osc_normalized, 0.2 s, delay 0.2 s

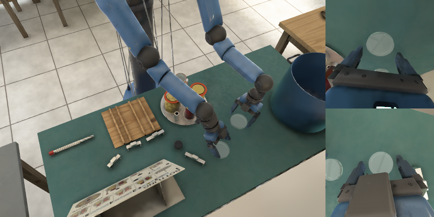R 694 57 47, 46 27 -84, 50 -87 -1, 94. L 607 225 46, 6 -25 -97, 97 26 0, 94. Base. Camera 972 -371 1013, -50 24 -83, 44 90 0

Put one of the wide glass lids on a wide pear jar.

[-0.003, 0.001, -0.067, 0.000, 0.000, 0.000, -0.99, 0.000, 0.000, 0.000, 0.000, 0.000, 0.000, -1.00, 0.000, 0.000, 0.000]
